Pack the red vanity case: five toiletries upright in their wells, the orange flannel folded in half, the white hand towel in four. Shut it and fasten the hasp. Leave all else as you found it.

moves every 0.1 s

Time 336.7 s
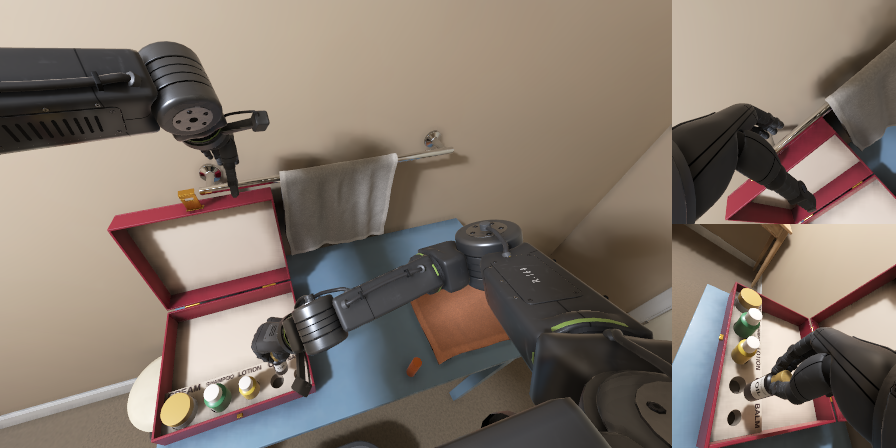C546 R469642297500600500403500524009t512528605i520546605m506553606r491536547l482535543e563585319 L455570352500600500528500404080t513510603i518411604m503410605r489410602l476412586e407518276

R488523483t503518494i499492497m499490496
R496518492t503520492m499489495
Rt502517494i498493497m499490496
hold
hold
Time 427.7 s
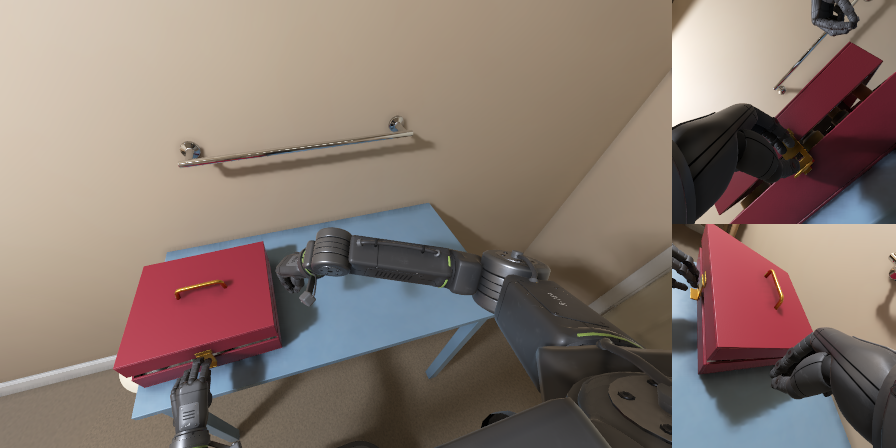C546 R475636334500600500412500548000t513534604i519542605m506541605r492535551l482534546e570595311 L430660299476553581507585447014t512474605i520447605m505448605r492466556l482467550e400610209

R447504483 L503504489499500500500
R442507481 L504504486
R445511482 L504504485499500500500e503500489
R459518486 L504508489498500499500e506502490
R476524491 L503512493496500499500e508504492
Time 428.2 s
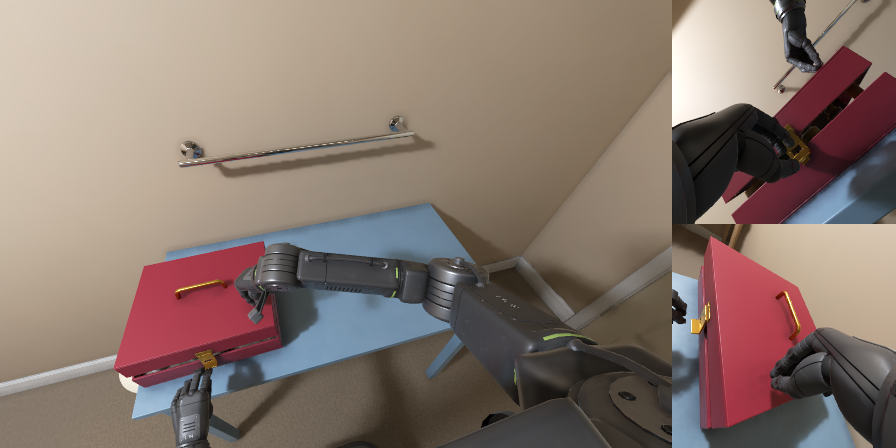C546 R454640328501600500412501548000t513534604i519542605m506541605r492535551l482534546e549600311 L431662294476554581507584446014t512474605i520447605m505448605r492466556l482467550e401610206

R490526496 L501515500495500499500
R498523499 L500516505494500499500
R501518499 L498515510494500498500
R502521500t501508497i499496498m499496498 L496513513494500498500
Rr500500498l500500498 L496509511495500498500
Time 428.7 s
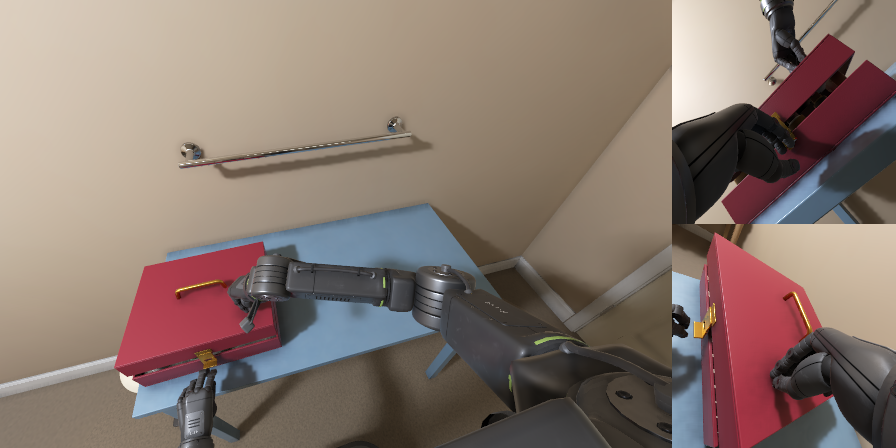C545 R450644328499600501412499548000t511536604i519541605m506542605r492535551l482534546e545602311 L430669297478561576509579440014t512474605i520447605m505448605r492466556l482467550e402612208

Rt502507498i499496499 L497505507
Rr500500498
Rr500501498l500501499
Rl500501499
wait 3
Rr500501499 L497502504
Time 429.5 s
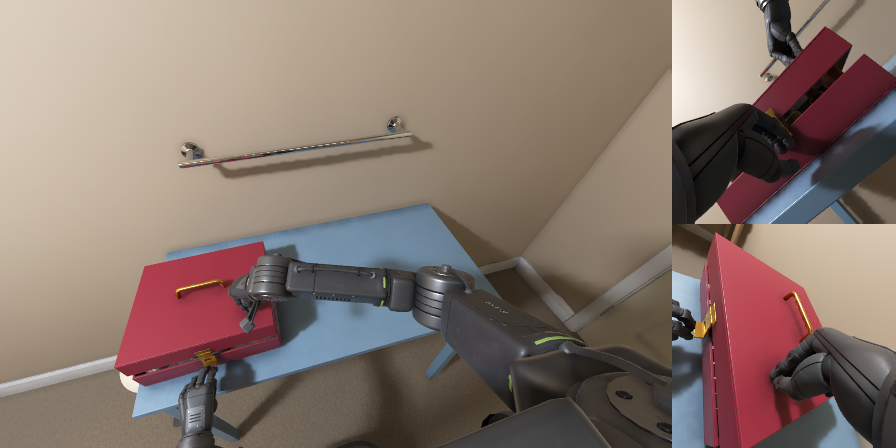C545 R450644328500600501412499548000t511536603i519540605m505542605r492536548l482535543e545602311 L430670298478563575509578438014t512474605i520447605m505448605r492466556l482467550e402612209

L497503505
L497503506
L497502505m500498501
hold
Lm500496502
hold
Lm500495502
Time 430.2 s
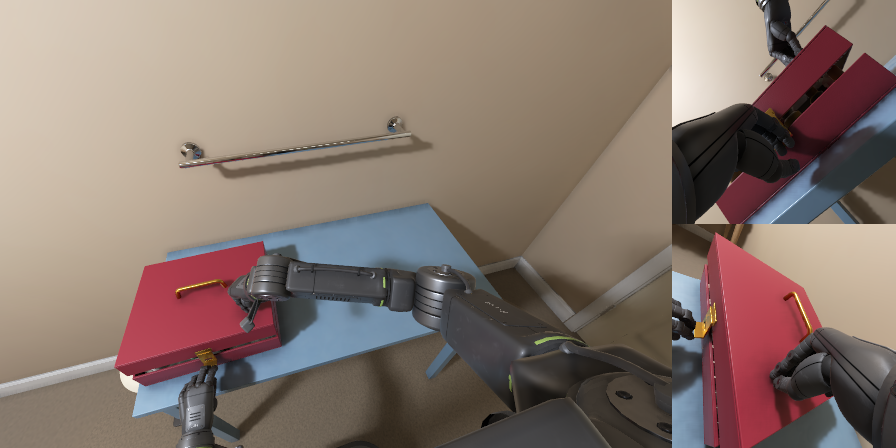C545 R450644328499600501412499548000t511536603i519540605m505542605r492537547l482535543e545602311 L429670299478562575509578438012t512474605i520447605m505450604r492466556l482467550e402613209

R501519502 L498503502501500500500t500503500i500497500m500491502
R501516502 L499502498505499500500m500490502
R501512502 L500501494510499501500m500489503
R501509502 L501498492515498501500m500491502
R501507501 L501496494518498502500e519512498
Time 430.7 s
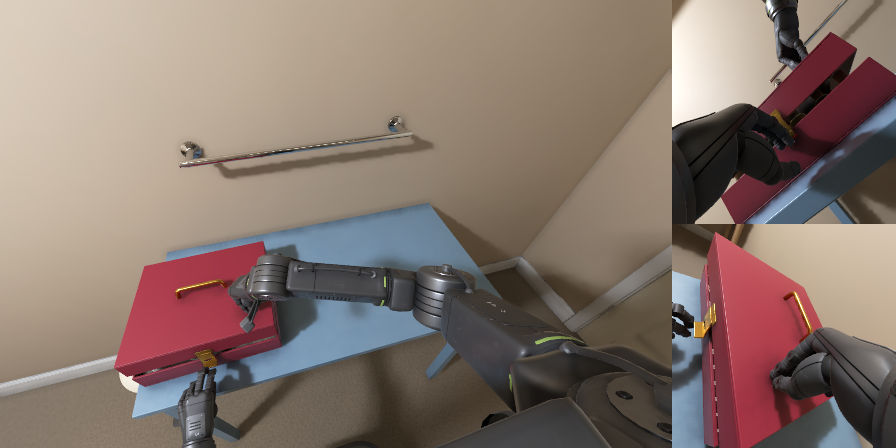C545 R450644327500600500412500548000t512536604i519540605m505542605r492537547l482535543e546602310 L430670296477555580509583446021t512477605i520444605m505440606r492466556l482467550e405614208

R501506501500500500500 L501493498521498502500m500501500e524515499
Re502499501 L500492502521498502500m500505499e526516501
L499493506519499502500e526515505
L498497510514499501500m500503499e523513507
L496501515508499501500e520511508
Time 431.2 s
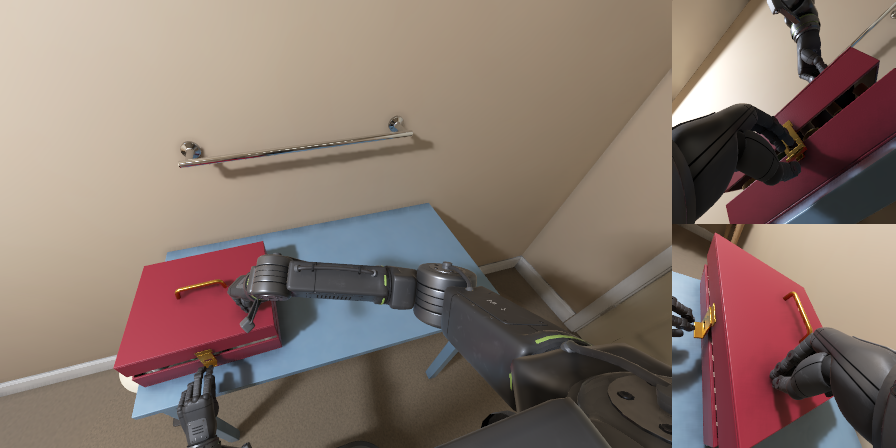C546 R450644327500600500412500548000t512535604i519540605m505541605r492537547l482535543e546601311 L430666298474529592508596472020t512477604i520444605m505444605r492466556l482467550e415620209

L496503515e515508507
hold
hold
hold
L499502502
hold
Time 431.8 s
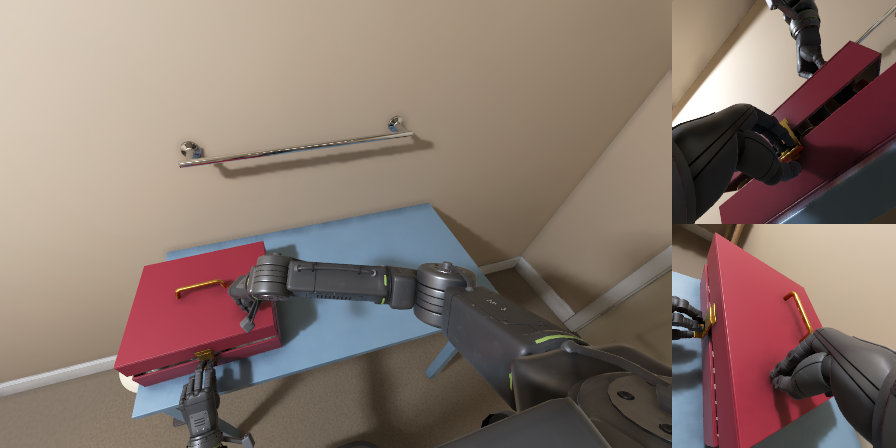C545 R450644327500600500412500548000t512535604i519540605m505541605r492537547l482535543e546601311 L429666301473527592507596474020t512477604i520445605m505444605r492466556l482467550e419622211

Rt502506497m499497498
Lt500498500i500501500m500502500
Ri500497499 Lt500495500i500504500m500505500
Lm500505500e503501498
Rt502507498 Lt500495500i500504500m500505500
Ri499498499 Lt500495500i500499500m500505500
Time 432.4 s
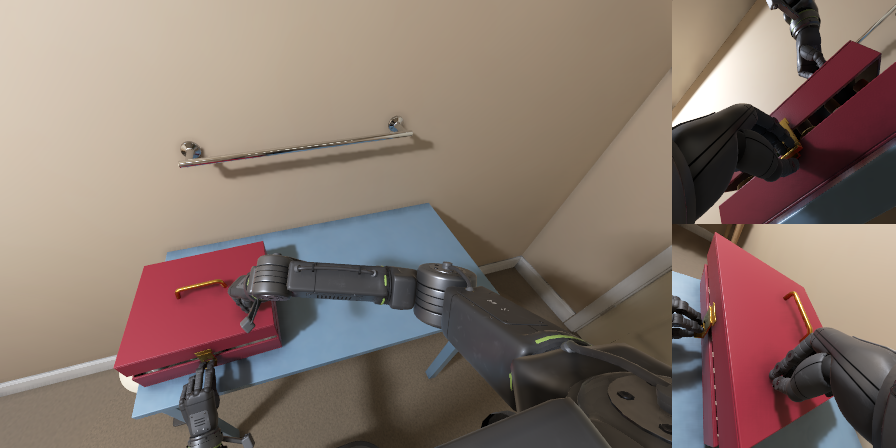C545 R450644327500600500412500548000t512535603i520540605m504541604r492537547l482535543e546601311 L429666301473527592507596474010t512472605i520448605m505450605r492466556l482467550e419622210

Rm501497499 L499501502t500495500m500505500
Lt500495500m500503500
Rt502507498i499498499 Lt500495500m500500499
Lt500497499i500498500m500502499
Lt501490495i500503499m500507497r500500499l500500499
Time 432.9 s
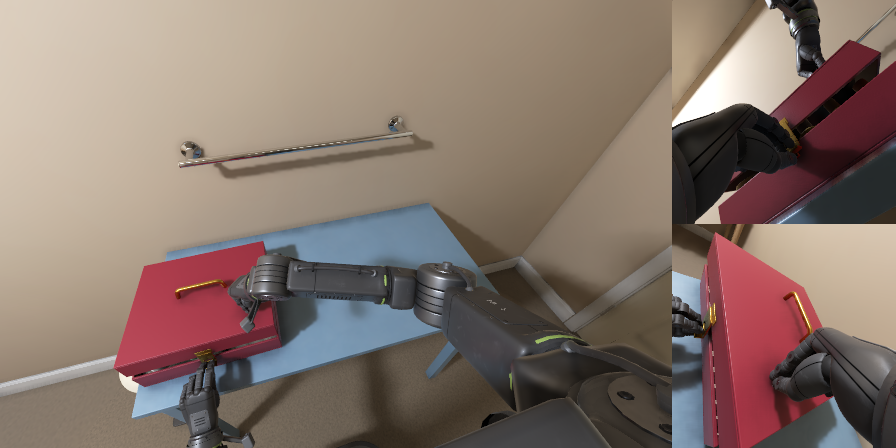C545 R450644327500600500412500548000t512535603i519539604m505541605r492537547l482535543e546601311 L429666301473527592507596474003t513466605i519449604m505452605r492466556l482467550e420622210

Lt503479489i499509497m499513494r500500497l500500498
Lt504472484i498513495m499516491l501500498
Lt504474485r500500498l501500498
Li499509497r499500498l501500498
Rt501507498i500499500 L499500500i499508497r499500498l500500498e503500497
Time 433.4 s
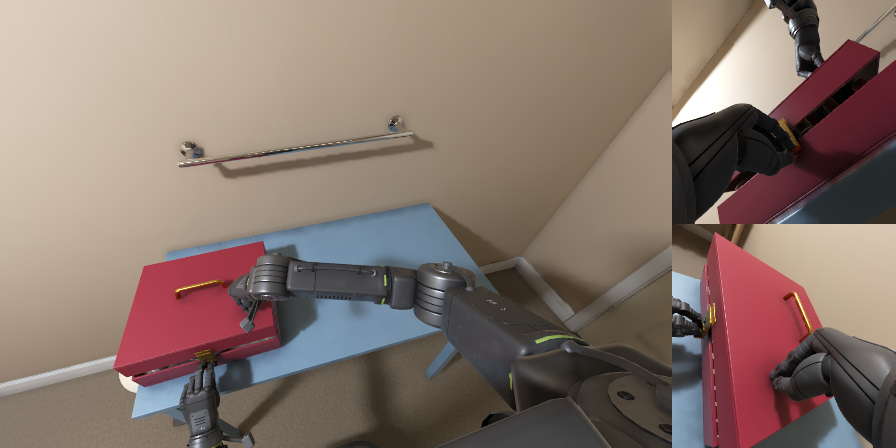C546 R450644327500600500412500548000t512535603i519539604m505541605r492537547l482535543e546601311 L429666301473527592507596474000t512463603i519453603m503453605r492466552l483467547e420622210

Lr500500498l500500498e505501495
hold
L499499500t504474485r500500498l500500498e506501495
Rt501506498 Le506501495
Rm499497499
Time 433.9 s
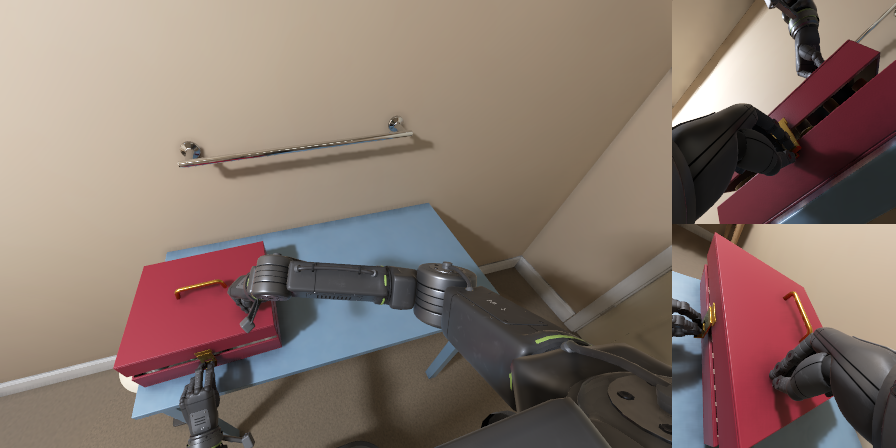C546 R450644327500600500412500548000t512535603i520540605m505541605r492537547l482535543e546601311 L429666301473527592507596474000t512464603i518453603m503453605r492466549l482467544e422623208

Lr500499498l500499499
L500499498
L501499496
L501498492
Rm500497498 L502497490
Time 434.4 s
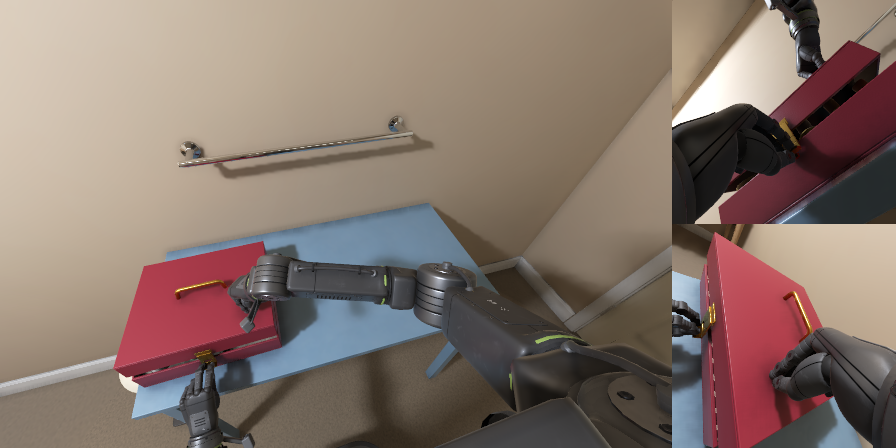C546 R450644327500600500412500548000t512536603i520540605m504540605r492537547l482535543e546601310 L429666300473527592507596474000t512464603i518453603m503453605r492465547l482466543e422623207

L503496487
L503493487t503474485m501514492r500499499l500499499
Rt501507498i499497499 L502494490
Lt503475486i499509496
hold
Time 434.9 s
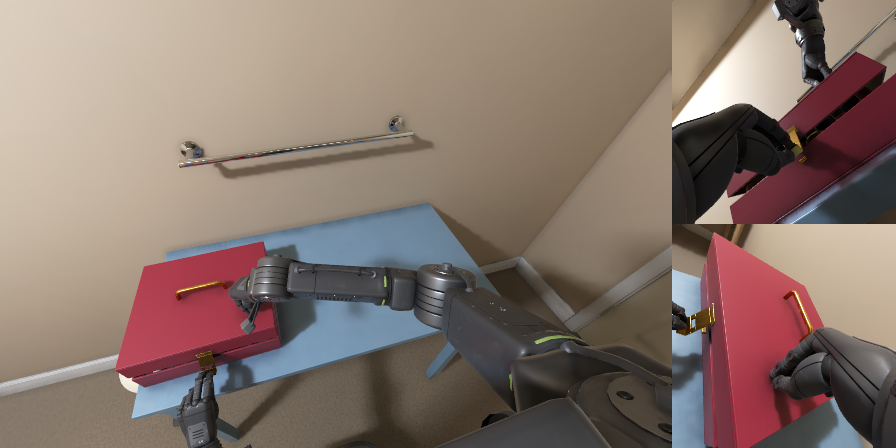C546 R451645327500600500412500548000t512536603i520540605m504541605r492537547l482535543e546601310 L431665295473528592508596473000t513463603i518452604m505453605r492465547l482465542e422621203

hold
L500499500
R501503500 L500501500
R501505500 L500503500t502477487i499510495m499516490r499499500
R501507500 L500505501
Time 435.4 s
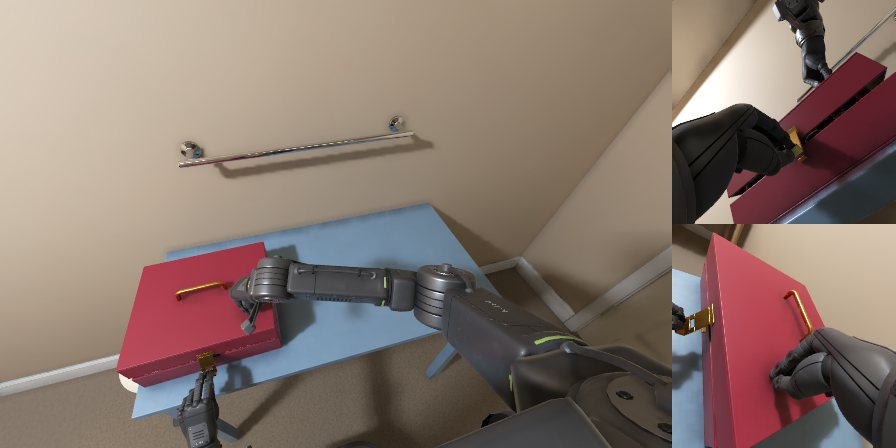C546 R451646327500600500412500548000t512536603i520540605m504541605r492537547l482535543e546602310 L431666295473528592508596473000t513463603i519453604m505453605r491464547l482465542e422622203

R501508500 L500506501
R502508500 L500506501
R502509500 L500506501
R502508500 L499505501
R502507500 L499504501
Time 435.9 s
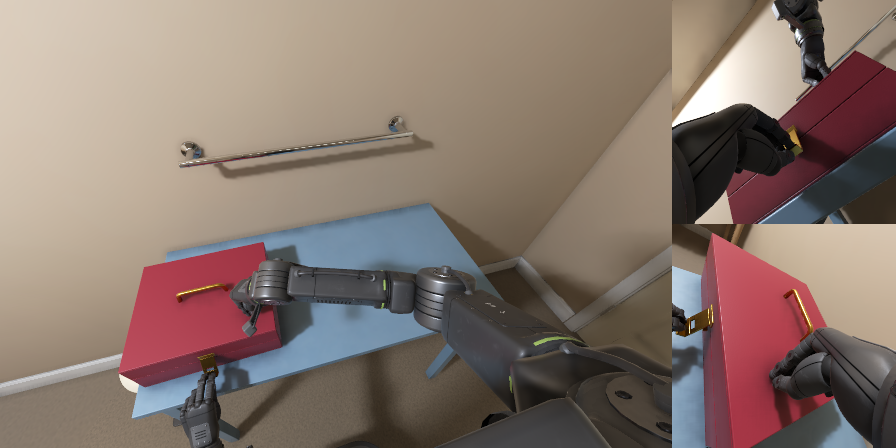C546 R450648327500600500412499548000t512536603i520540605m504541605r492537547l482535543e546602310 L430668296473527592507596474000t512462603i519452603m505453605r491464547l482465542e423623206

hold
hold
Lt502479489i499511495m499517490
hold
hold
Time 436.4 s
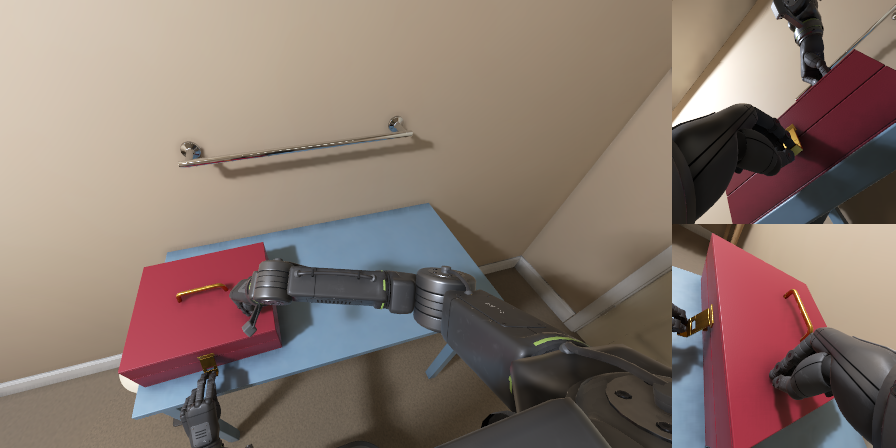C546 R450648327500600500412499548000t512536603i520540605m504541605r492537547l482535543e546602309 L430669296473527592507596474000t513462602i520452604m505453605r491464547l482465542e423623206

L500501500
L500503502
L499504504
L499505505
L498505505
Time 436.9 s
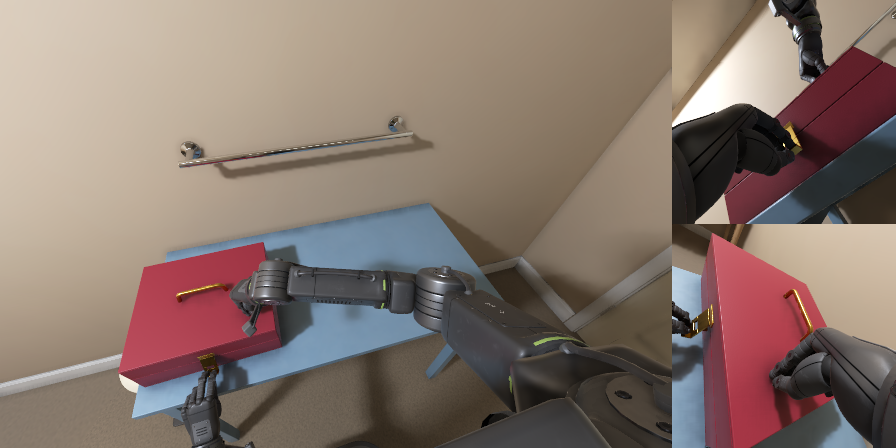C546 R450648327500600500412499548000t512536603i520540605m504541605r492537547l482535543e546602310 L430670298473527592507596474000t512462603i520452603m505453605r491464547l482465542e424624208

L498505505
L498504506
L498504506
L498504506
L498504507
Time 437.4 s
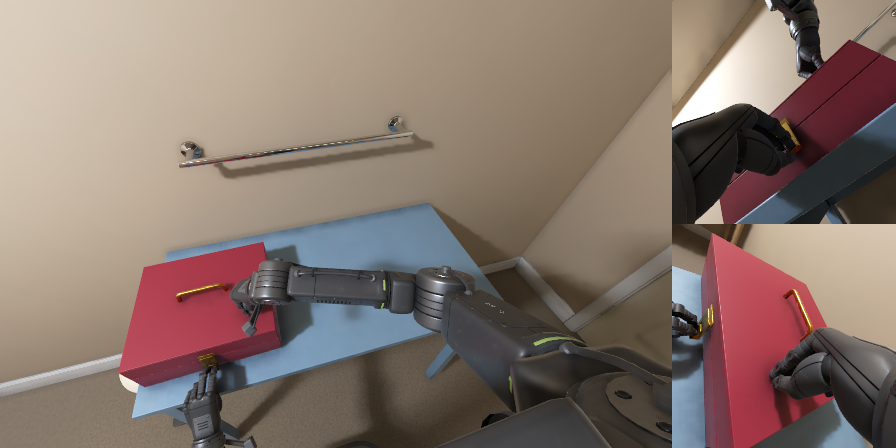C545 R450648327499600500412499548000t512536603i520540605m504541605r492537547l482535543e546602310 L429671300473527592507596474000t512463603i520453603m505453605r491464547l481465542e425624211

L498504507
L498503506
hold
hold
R500500501500500500500 L500500501500500500500
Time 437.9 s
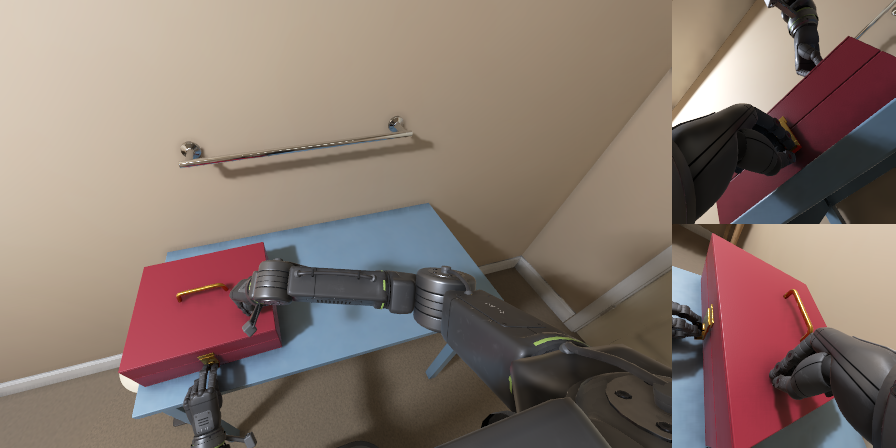C545 R450648327499600501412499548000t512536603i520540605m504541605r492537547l482535543e546602310 L429671302472526592507596475000t512464603i520454603m505453605r491464547l481465542e425625213

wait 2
R500501500
hold
L500501500
R501499500 L500500499500500500500
hold
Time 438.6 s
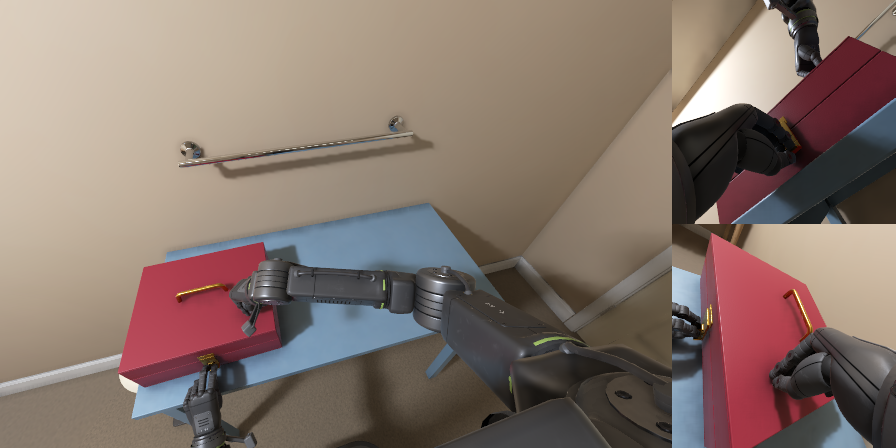C546 R450648327500600500412499548000t512536603i520540605m504541605r492537547l482535543e546602309 L429671301472526593507597475000t512464603i520454603m505453605r491464547l482465542e425625212

hold
R500500499
Rt502506498i499498499 Lm499516491
R501502499t502502499i500501500m500501500r500499501 L500501501t501489495i499504498m500508496
R502505499t501489501i502513502m501513502l500500502 L500502502499500499500t499500500i500499500m499500500
R503507500t501475501i502526502m501523501r500497505l501497504 L500503502498501499500t499501500m499499500
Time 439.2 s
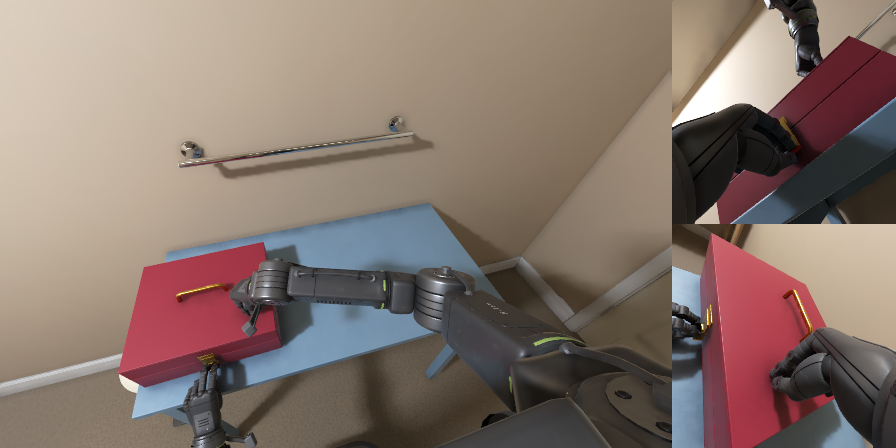C546 R450648327499600501412499548000t512532604i520542606m505547605r492536548l482535544e546603309 L429671301472526593507597475000t512465604i520453603m505453605r491464547l482465542e425625212

Rt501473501i501527501m500525501r500499505l500499504 Lt500501500i500499500m499498500
R502508501t500476499i501529499m500520499r500499503 Lt500502500i500498500m500498500
Rt500482499i501525497m500516498r500500502l500500501 Lt500503500i500498500m500497500
Rt500485499i499521496m501512498l500500501 Lt500509500i500492501m500493500r500500501l500500501
Rt500486500i498512498r500500502l500500501 Lt500509501i500489502m501492501r500502505l501502504
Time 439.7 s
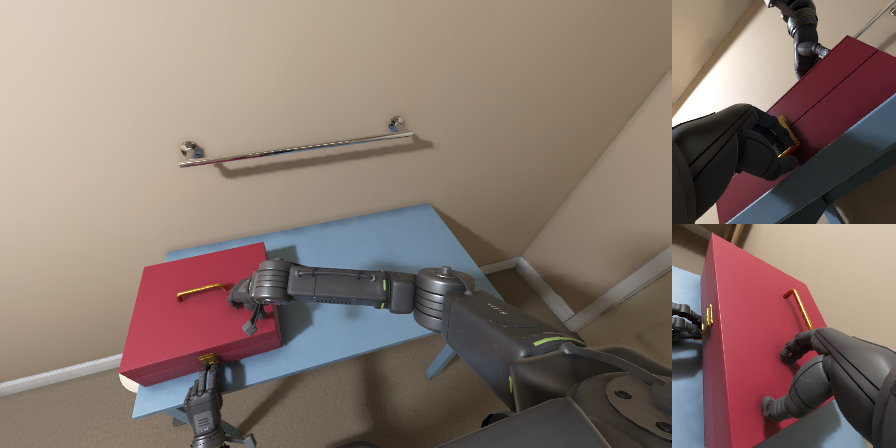C546 R450648327500600500412499548056t513508603i520578603m505577604r492534553l482533548e546603309 L429672301473527592507596474011t512471604i520448603m504448603r491464547l481465543e425625212

Ri499498501m500498501l500500501 Li500487503m501492502r500501504l500501503
R503506499500500500500i500492503m500494502r500500502l501499502 Li500486502m501493502r500501506l501501505
Rt499493500m500494501 Lt500502500i500485502m501493502
Rt499504501i500496501m500497501 Li501484502r500501503l501501503
Rt500514501i500494500m500495500r500500498l500500498 Lt500503500i501483502m501494502
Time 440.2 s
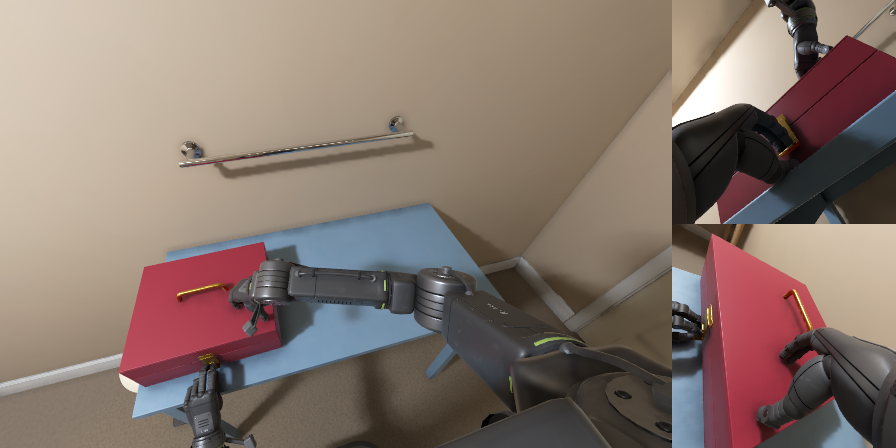C545 R450648327499600501412499548062t513500604i519574605m505575604r492534555l482532550e546603309 L429672301473528592507596473016t512474604i519445604m505445604r491466554l482467549e425625212

Rt500515501l501500498 Lt500504501i502482503m501493503r500500501l500500501
Ri500495500r500500497l501500498 Lt500505501i502481503
Rt501513500i500495500m500497500l501500498 Lt500506501i502480502
Rt501512500r500500498l500500498 L500497505i503479501
R501507501i500495500m500497500r500500498l500500498 L500497504t500507500i503479501
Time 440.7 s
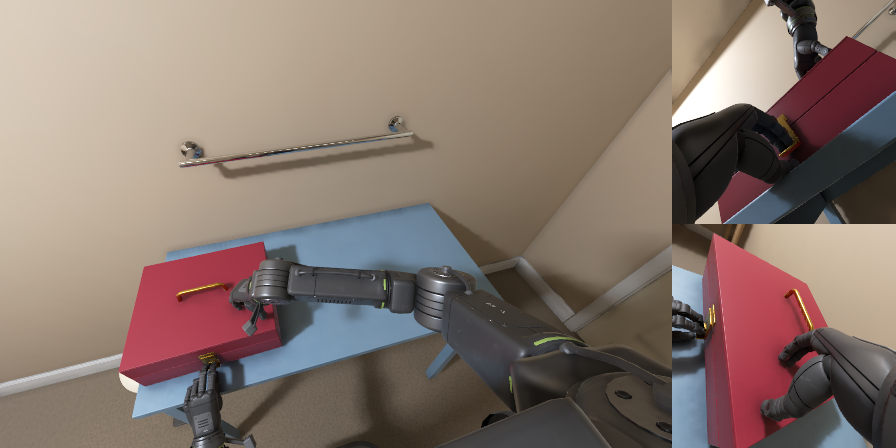C545 R451648327500600500412500548051t512507604i520570605m505570604r492534552l483533547e546602310 L429672301473528592508596473017t513474604i519444605m505445605r491466555l482467550e425624212

R501506501i500496501r499500498l500500498 Li503478501
Rt501509500i500497501m500499501r499500498 L500497503t500508501i503477501
R501500501t501506500i500499500r500501499l500501499 L502496498t500509501i503476501
R502490500t501503500l500501500 L504495489t500509501i503476500
R508477501500502500500t501500500i500499500r500501501l500501501 L502490482498500500500i503478500m500498501e497494473
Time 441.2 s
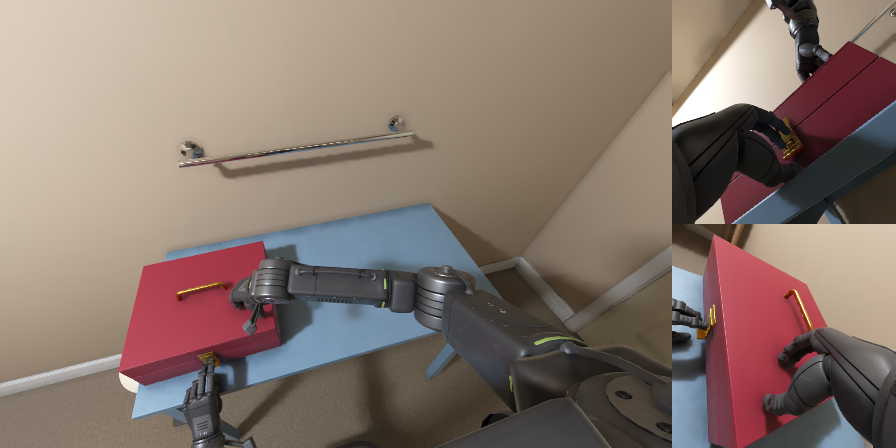C546 R451646327500600500412500548044t513512604i520568605m505569605r492534550l482534545e547602309 L429671299473528592508596473036t513479604i522423606m506439607r491466555l482467550e424624210

R517464504501505501500t500496500i500502500m500502500r500499504l500499504 L497483477492501500500i500503500m500504499e488486459
R531460507502509502500r500499503l500499503 L490472476487502500500t500501500i498518500m499505498
R543462510503512503500t500497500m500501500r500500502 L484464480483503501500t500496500i498520500
R550467513503514504500r500500502l500500502 L480460484480503501500t500495500i499514499
R551471514503514504500 L479458487479504500500t500496500i500508500m500501500
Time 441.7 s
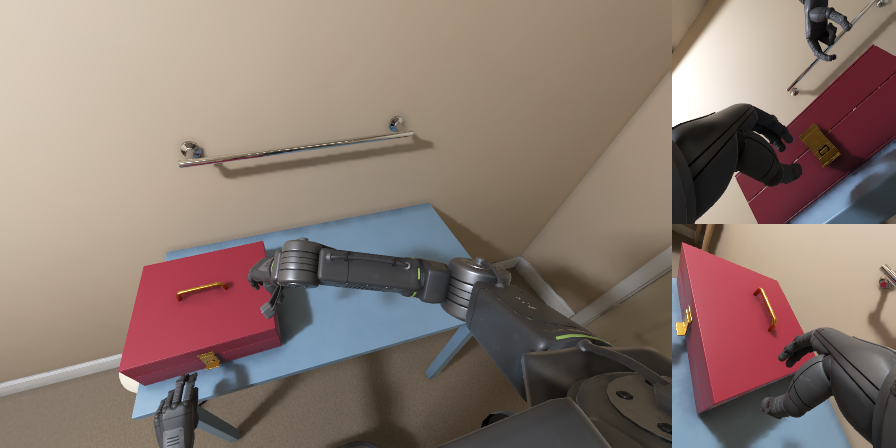C546 R463632330497600503419496558049t513509604i520570605m505571605r492534553l482533549e559599311 L424661291475545586507589455024t513479605i520441606m505444605r491466555l482467550e414614191

R546475513502513503500r500500502 L480458487479504500500
R537480510502510502500 L481459487480504500500
R525486506501507501500 L484465489482504500500
L487472492486503500500
L492481495491502500500e486477492
